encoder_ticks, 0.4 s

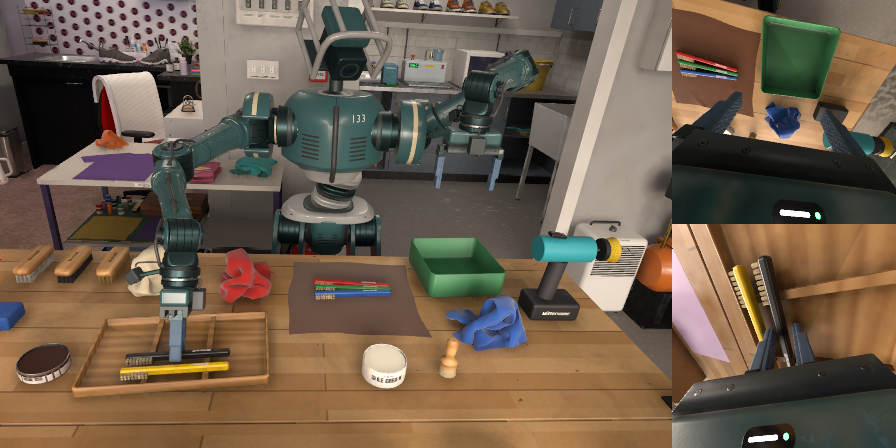R joints 83 32 -92 53 78 -60 -72, 691 -287 29, 41 -1 -91, -91 -12 -40, 24. L joints -22 132 37 108 129 -86 38, 393 282 265, 0 0 -100, 0 100 0, 110. Torso joints 395. Base. Camera 1350 -55 604, -90 5 -43, 3 100 6
2997,2410,1005,2651,2939,1360,1228,24,1798,3545,2468,3274,3511,1074,2475,110,395,0,0,2048

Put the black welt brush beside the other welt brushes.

2998,2411,1005,2653,2939,1359,1229,9,1798,3545,2468,3274,3511,1074,2475,110,395,0,0,2048
